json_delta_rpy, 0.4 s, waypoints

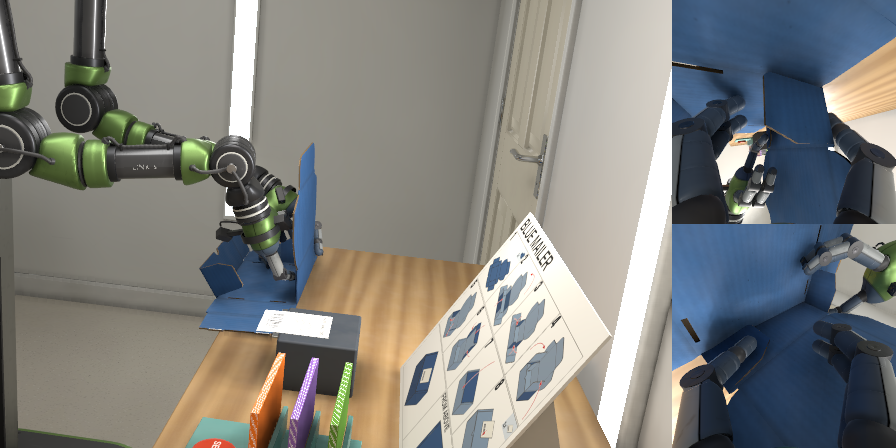R 545 -35 76, 31 73 -61, -23 67 70, 62, tips 0 -40 145, 12 40 147, -12 39 147. L 538 88 38, 39 -62 -68, 91 35 21, 84, tips 0 52 145, 12 -50 147, -12 -49 146. Base. Camera 722 -1307 503, -7 96 -27, 99 10 9

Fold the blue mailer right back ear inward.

{"right": {"position": {"x": -16.8, "y": -8.1, "z": 37.5}, "rotation": {"roll": -0.1, "pitch": -0.4, "yaw": 0.0}, "grip": 0.50, "thumb": {"thumb_x": 0.0, "thumb_y": -0.2, "thumb_z": 0.0}, "index": {"index_x": 0.0, "index_y": 0.3, "index_z": 0.0}, "middle": {"middle_x": 0.0, "middle_y": 0.3, "middle_z": 0.0}}, "left": {"position": {"x": -0.8, "y": -1.8, "z": -5.7}, "rotation": {"roll": 2.0, "pitch": -1.6, "yaw": -0.6}, "grip": 0.64, "thumb": {"thumb_x": 0.0, "thumb_y": -3.1, "thumb_z": 0.0}, "index": {"index_x": 0.0, "index_y": 2.7, "index_z": 1.3}, "middle": {"middle_x": 0.0, "middle_y": -0.2, "middle_z": -0.1}}, "base": {"forward": 0.1, "left": 0.0, "turn_left": 0.0}}
